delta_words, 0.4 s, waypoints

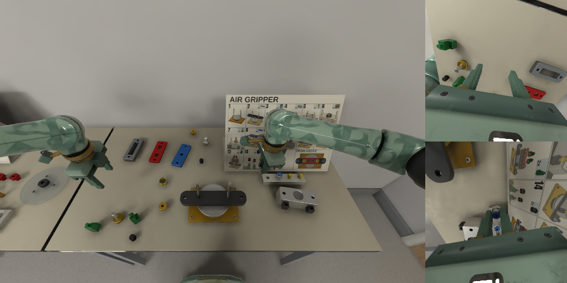R 181 506 331, 0 100 0, -13 0 99, 17. L -361 490 286, 0 100 1, 0 -1 100, 59. Base. Head 0 48. Camera 592, 0 74 67, 100 0 0

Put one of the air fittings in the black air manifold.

R left 91 up 15 away 3 ccw 37 close 17 L left 1 tipnear 1 B500499500
